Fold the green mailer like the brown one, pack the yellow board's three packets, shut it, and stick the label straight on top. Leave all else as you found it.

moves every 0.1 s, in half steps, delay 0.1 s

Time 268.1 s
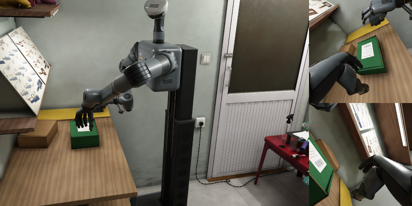C520 R409665675422558524437429468067t516505623i527588624m506588624r487540567e453617753 L414667598505600495568493427052t517487624i527419625m506419624r484419621e485575529

done
